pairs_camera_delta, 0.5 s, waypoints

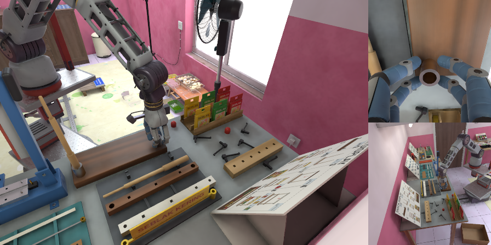R -99 61 733, -2 77 64, -49 -56 66, 24, tips 18 -20 146, 18 20 146, -18 20 146, -18 -20 146. Base. Camera 572, 1 -77 -64

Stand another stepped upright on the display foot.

rotation rx=-0.1 ry=+0.1 rz=-0.1 grip=-11 thumb thumb_x=+0 thumb_y=+6 thumb_z=+0 index index_x=+0 index_y=-6 index_z=+0 middle middle_x=+0 middle_y=-6 middle_z=+0 ring ring_x=+0 ring_y=+6 ring_z=+0 | base forward=+0 left=+0 turn_left=+0.0
